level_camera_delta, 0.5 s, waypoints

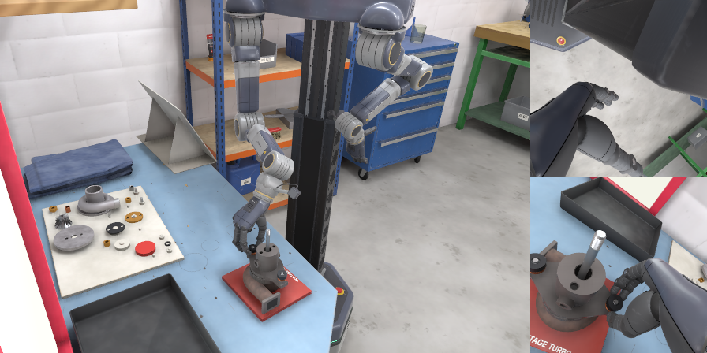R -11 772 935, 9 99 -12, -81 0 -59, 24, tips 13 27 124, 24 66 125, 6 65 124, -9 41 57, -22 41 52. L 397 680 1441, 73 14 67, 27 -96 -10, 96, tips 15 12 123, 21 -106 124, 4 -106 125, -13 -107 122, -28 -104 102. Base. Camera 869, 2 50 86, 100 -3 0

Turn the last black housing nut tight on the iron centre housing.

R500499499500465501503t502499500i500500500m500502501r499499508l501498505 L500500500500500500500 B500501500
